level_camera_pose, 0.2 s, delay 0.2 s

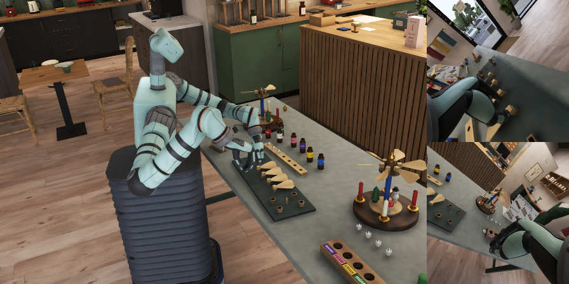R 35 617 1024, 0 100 1, 100 0 -1, 0, tips 12 36 104, 18 44 105, 3 41 105. L 113 861 1476, 0 100 0, -28 0 96, 11, tips 13 -23 104, 13 -56 105, 5 -36 62. Base. Camera 928, -4 45 89, 100 10 0
R509654506500600501600500499000t500500500i500500500m500500500 L528715619500600500472500596011t500500500i500500500m500500500 B500500500

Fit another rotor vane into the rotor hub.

Rt500504499i500498499m500499499 L529722619500600500472500596000t501486497i502513497m500500497
